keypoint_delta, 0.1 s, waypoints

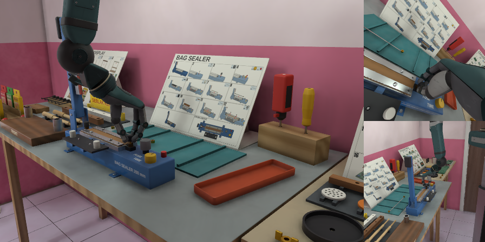R -135 246 758, 1 100 0, 86 -1 51, 6, tips 15 36 124, 24 58 126, 7 56 125. Base. Camera 1138, 0 26 96, 100 1 0

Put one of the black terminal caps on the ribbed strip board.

R500495499505501503495501498t502515495i497488496m499492497 B500500500
